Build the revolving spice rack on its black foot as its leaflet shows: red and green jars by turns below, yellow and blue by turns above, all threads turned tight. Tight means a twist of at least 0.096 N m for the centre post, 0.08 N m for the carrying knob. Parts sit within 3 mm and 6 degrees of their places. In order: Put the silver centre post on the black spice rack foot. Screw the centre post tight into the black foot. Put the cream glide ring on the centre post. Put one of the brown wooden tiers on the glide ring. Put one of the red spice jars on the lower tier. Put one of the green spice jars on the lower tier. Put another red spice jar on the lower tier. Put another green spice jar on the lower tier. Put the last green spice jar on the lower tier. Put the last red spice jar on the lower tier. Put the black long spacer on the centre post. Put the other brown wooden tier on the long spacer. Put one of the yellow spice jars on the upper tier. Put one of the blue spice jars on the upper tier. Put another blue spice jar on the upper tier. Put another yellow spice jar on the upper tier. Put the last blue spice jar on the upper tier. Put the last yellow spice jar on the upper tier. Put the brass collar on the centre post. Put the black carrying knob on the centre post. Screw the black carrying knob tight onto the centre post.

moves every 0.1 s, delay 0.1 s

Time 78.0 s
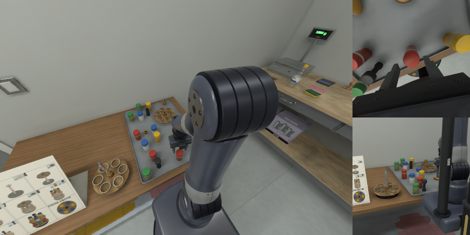C546 R506648333500600500597500526056e519523284

R500520500
R500519500
R501516500
R501511499
R500506499
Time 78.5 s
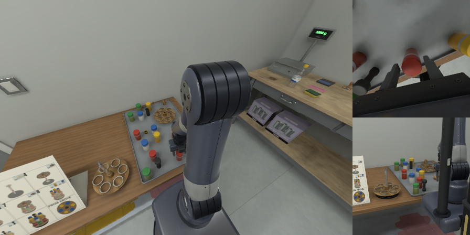C546 R506658332500600500597500525056e516525294

R500502500
hold
R501499500500500500480
hold
hold
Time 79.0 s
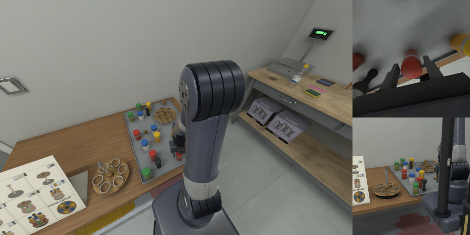C546 R506659332500600500597500525048e516525295

R500500500
hold
R500500500500500500491
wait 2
R500487500
R498473500500499500500
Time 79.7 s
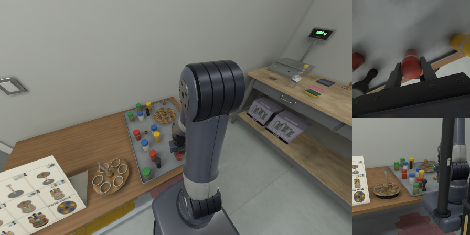C546 R506657332500600500597500525041e517524292

R494463501500498500500
R488459502500497500500
R479463504500495500500
R468468506500492500500
R456478508500489500500
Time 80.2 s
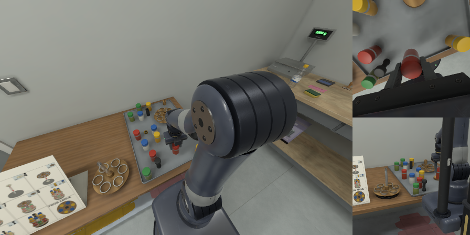C546 R496637334500600501594499534041e520522276

R446487510500486501500
R441496510499485501500
R440501508499485501500
R439503504500485501500
R439503500500484501500
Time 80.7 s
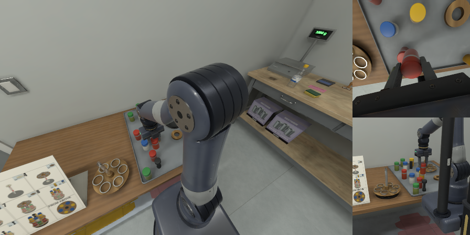C546 R465634338500600500582500557041e509524287

R439503495500484501500
R441504491500484501500
R441504485500484501500
R442504480500484500500
R444503476500484500500
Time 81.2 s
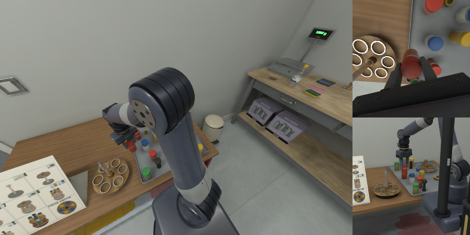C546 R433636332501600500561499579041e492530293

R446504472500484501500
R450505471500485501500
R453507471499486501500
R459510475499488501500
R468514481500491501500
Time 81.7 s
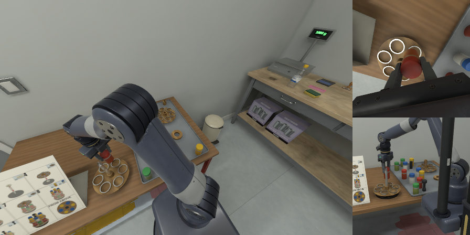C546 R406639317501600500538500593041e475538291

R480518488500494501500
R489519493500496501500
R496512497
R500504499
hold
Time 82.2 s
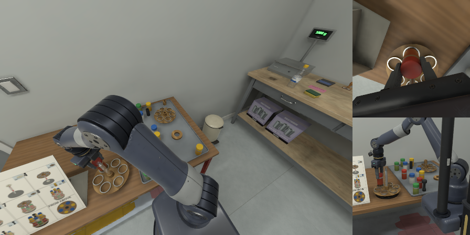C546 R400647313500600500532500595041e468542290

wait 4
R502498500
hold
hold
hold
R501500500
R501502499
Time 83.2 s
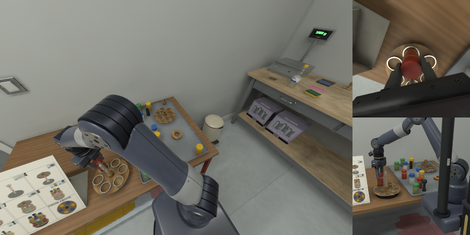C546 R400647313500600500532500595041e468542290

R501504499
R501504499
R502504500
R502504500
R501504500
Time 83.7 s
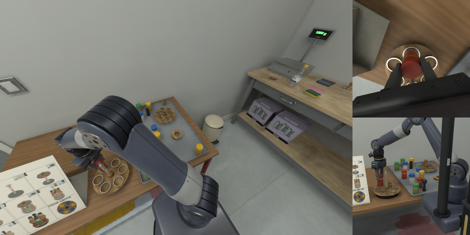C546 R401649313500600500532500595041e468543291

R501504500
R501504500
R501504500
R501503500
hold
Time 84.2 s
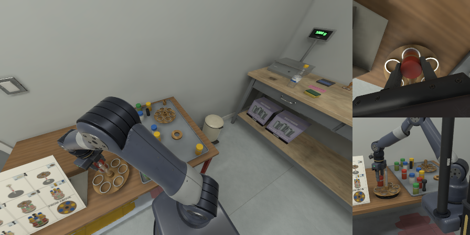C546 R400652313500600500532500595041e466544291

R501499500500500500510
R501499500500500500509
hold
hold
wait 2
R501486500
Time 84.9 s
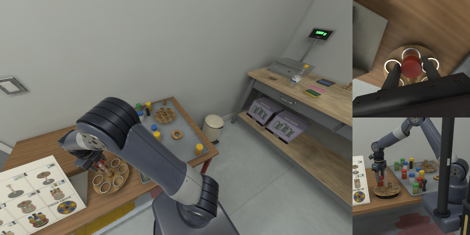C546 R400652313500600500532500595050e466544291

R501472499
R503461499
R505457499
R511456499500501500500
R517459498500502500500
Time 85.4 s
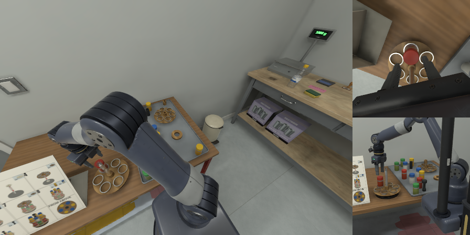C546 R402635313499600500532500595050e475537288

R529463497500503501500
R541473496500503501500
R552486494501504502500
R557499493501505502500
R559508493501505501500
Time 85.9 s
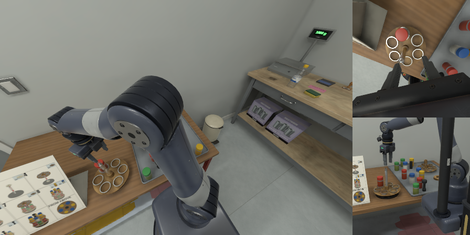C546 R422621310496600501538500593050e498526282

R560512493501505501500
R559517493501505502500
R556521494500505502506
R546524495500504501500
R534526496501503500500
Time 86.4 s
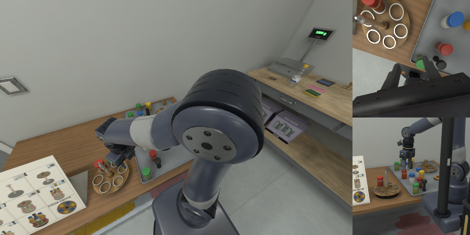C546 R452630307493600503546501589056e518522274

R524529498501502500500
R516530499
R510530499500501500500
R505526499
R502515500
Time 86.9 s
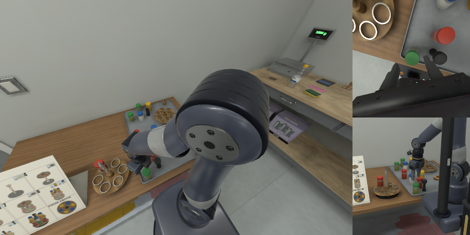C546 R462646306493600504549500587056e513523277

hold
hold
R501499500
R501501500
R501508500
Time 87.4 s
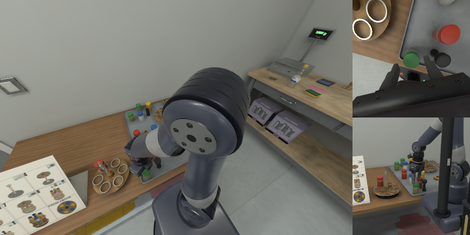C546 R462648306493600504549500587056e512523278

R501515500
R501518501
R501518501500500501500
R500515500
R500511500
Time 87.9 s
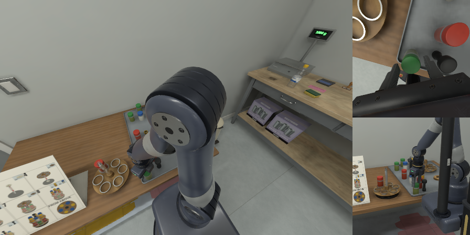C546 R462656306492600504549500587056e503525283

R501505500
R501501500
hold
R500500500500500500480
hold
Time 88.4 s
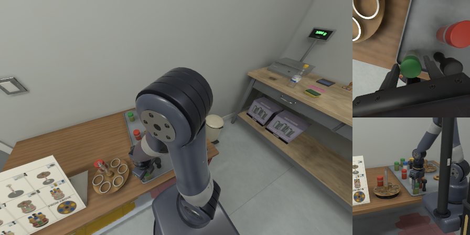C546 R462659306492600504549500587056e501525284

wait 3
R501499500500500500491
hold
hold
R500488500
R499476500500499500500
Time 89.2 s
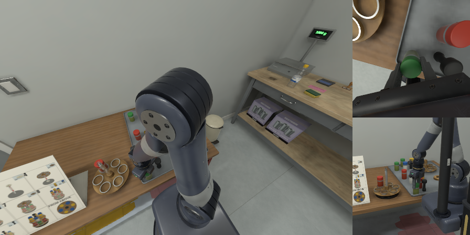C546 R462658306493600504549500587041e503525283

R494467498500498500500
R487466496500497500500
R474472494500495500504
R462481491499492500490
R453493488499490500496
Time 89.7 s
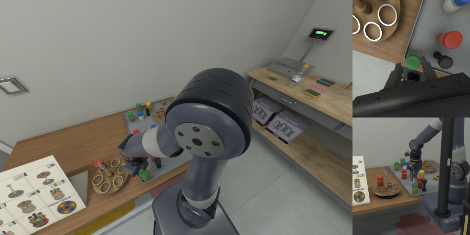C546 R453642304492600504543500590036e510523277

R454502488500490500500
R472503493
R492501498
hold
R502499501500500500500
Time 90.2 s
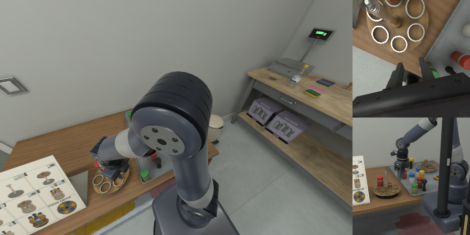C546 R439642299492600503533500594036e501525279

R509500502500501500500
R519502504500503500500
R529504506500505501500
R535505507500506501500
R536506506500506500500
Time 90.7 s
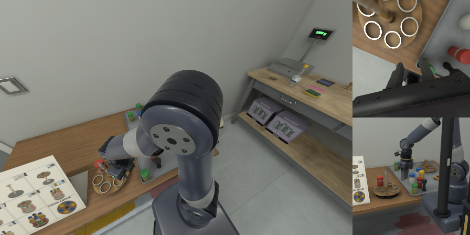C546 R446643301492600503537500593036e506524279

R533506506500506500520
R525508505500505500500
R517509503
R508506502
hold
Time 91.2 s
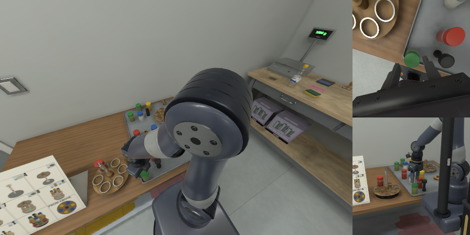C546 R461647304492600504546500589056e512523277

hold
hold
hold
R501500500500501500500
hold
hold
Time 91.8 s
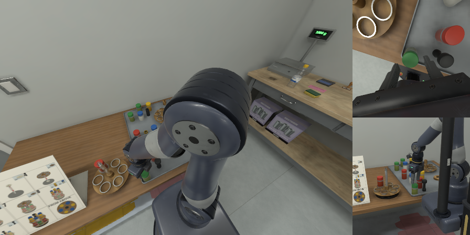C546 R461648304492600504546500589056e512523278

R499508500
R498516499500499500500
R499520499
R500520500
R500516500
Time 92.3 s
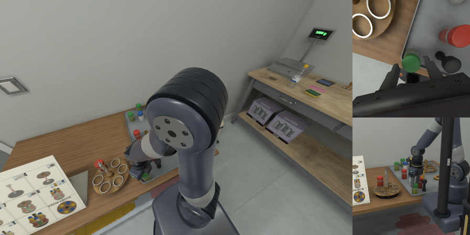C546 R460656304492600504545500589056e503524282

R501511500
R501506500
hold
hold
R501499500500500500480
hold
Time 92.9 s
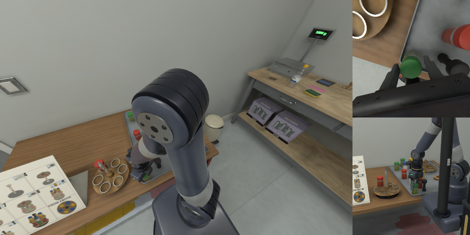C546 R460659304492600504545500589056e500525284

hold
hold
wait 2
R500500501500500500492
hold
hold
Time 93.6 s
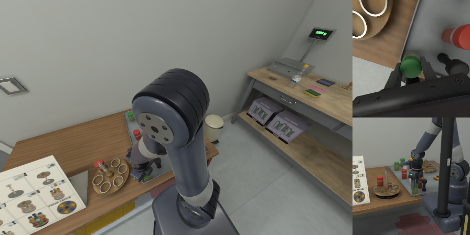C546 R460659304493600504545500589041e500525284

R501500500
hold
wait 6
R500490500
R499478500
R495469499500499500500
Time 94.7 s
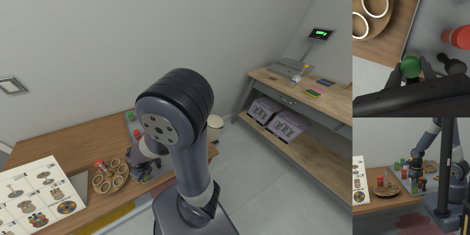C546 R460655304492600504546500589041e505524281

R488466498500498500500
R476471495500495500500
R465479493500493500500
R455490491500491500500
R451501490500491500500
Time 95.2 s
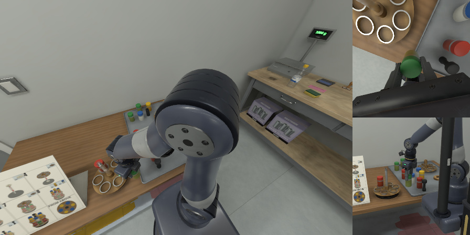C546 R445642301492600504536499593041e506524278

R454506490500491501500
R461507491499492501500
R473508494499495501500
R484509497500497501500
R493506498
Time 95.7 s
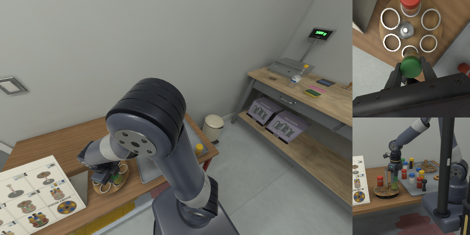C546 R427646296492600502525500597041e490528280

R498502500
hold
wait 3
R502499500
R502498500
hold
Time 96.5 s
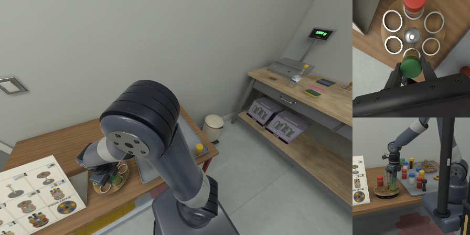C546 R426647296491600502524500597041e490528280

hold
hold
R501501500
R502502500
R502503500
R502504500
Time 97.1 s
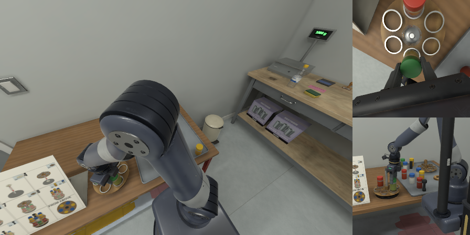C546 R426648296491600502524500597041e489529281

R502504501
R501504501
R501504500
R501504500
R501504500
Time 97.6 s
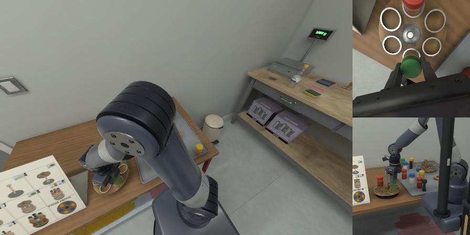C546 R426650296491600502524500597041e487529281

R501504500
R501503500
hold
R501500500500500500510
R501499500500500500509
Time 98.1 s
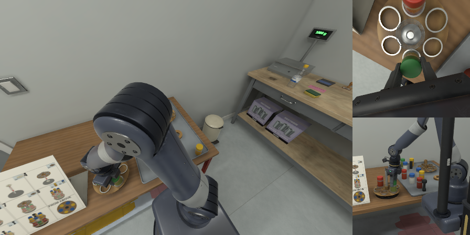C546 R426652296491600502525500597046e486530281

hold
hold
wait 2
R501488501
R503476502
R510471507500503500500
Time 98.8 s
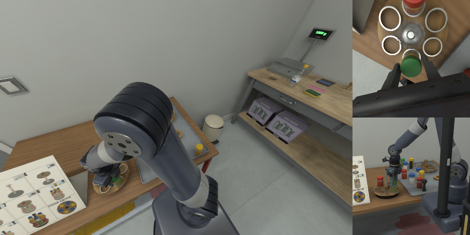C546 R426648296491600502524500597050e490528281

R519474515499507499500
R529484525499511498500
R537494532499515497500
R542503535499517497500
R544507537499518497500
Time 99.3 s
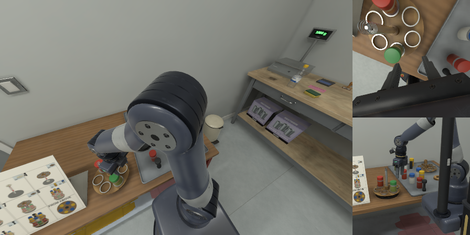C546 R440640308495600502542500591050e502525282

R543509536499517498500
R543510536499517498500
R539509532499515498500
R532509526499513498506
R523510518500509498500
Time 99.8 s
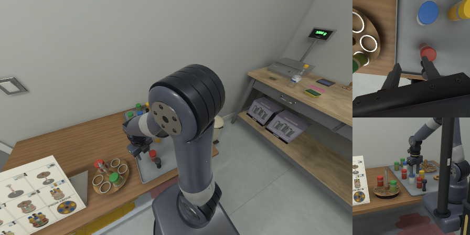C546 R462644326498600500568501574051e506525288

R515511513500506498500
R508507507
hold
R501500500
hold
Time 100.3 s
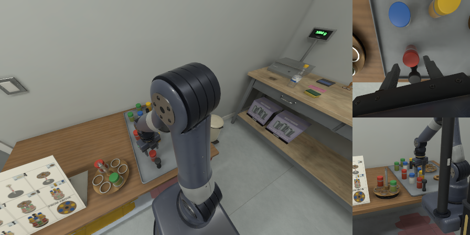C546 R467648331500600500573500568056e505525291

hold
hold
hold
R500500499
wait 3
R501507501
R501515501
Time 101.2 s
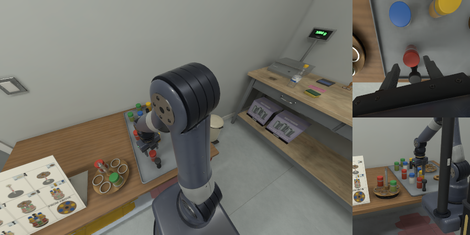C546 R467648331500600500573500569056e505526291

R501519500
R501519500
R501516500
R500511500501501501500
hold
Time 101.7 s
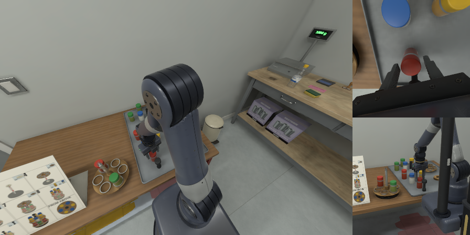C546 R467658331500600500573500568056e499529297

R501501500500500500500
hold
R501499500500500500480
hold
hold
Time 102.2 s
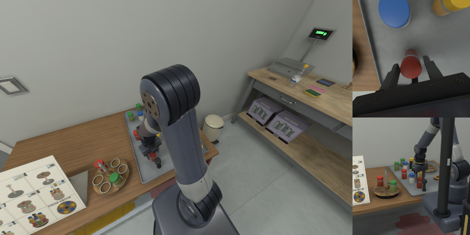C546 R467659331500600500573500568046e499529298

hold
hold
hold
R500500500500500500490
hold
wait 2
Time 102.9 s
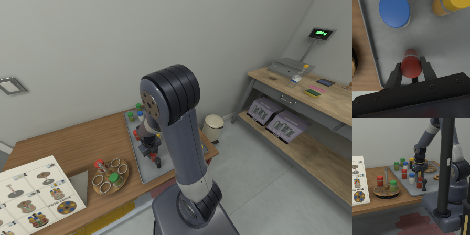C546 R467659331500600500573500568041e498529298

hold
R499489499500501501500
R496478497500504501500
R486473492500512500500
R475475488500521500500
R469481485500526500500
R467487483499528500500
